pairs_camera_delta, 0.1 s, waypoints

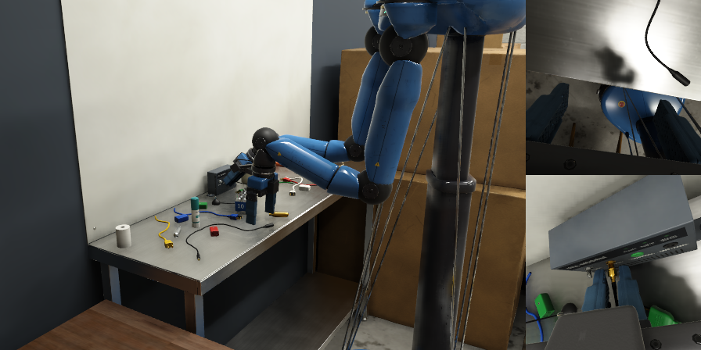R -129 24 1890, -71 66 23, 47 20 86, 15. L -7 115 1464, -6 95 32, 52 -24 82, 94. Base. Camera 606, 0 -96 -28

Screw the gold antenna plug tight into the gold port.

R: position x=+1 y=-1 z=+3 rotation rx=+34.8 ry=+6.0 rz=-21.0 | L: position x=+0 y=+0 z=+0 | base forward=+0 left=+0 turn_left=+0.0
